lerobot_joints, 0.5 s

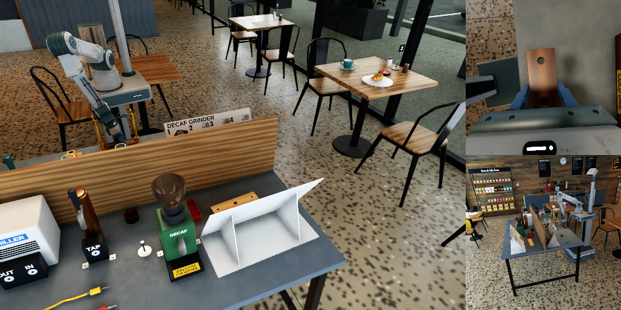R joints 31 57 13 138 -33 -12 105, 341 -19 17, 4 31 -95, 99 -11 0, 55. Torso joints 607. Base. Camera 1895 -177 949, -71 39 -58, 48 87 -1
{"j1.pos": 31.3, "j2.pos": 57.3, "j3.pos": 13.1, "j4.pos": 138.3, "j5.pos": -33.0, "j6.pos": -11.6, "j7.pos": 104.9, "grip.pos": 50, "t1.pos": 606.5, "forward.pos": 0.0, "left.pos": 0.0, "turn_left.pos": 0.0}

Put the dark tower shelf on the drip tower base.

{"j1.pos": 33.4, "j2.pos": 53.3, "j3.pos": 15.5, "j4.pos": 140.3, "j5.pos": -32.9, "j6.pos": -9.0, "j7.pos": 105.3, "grip.pos": 41, "t1.pos": 606.6, "forward.pos": 0.0, "left.pos": 0.0, "turn_left.pos": 0.0}
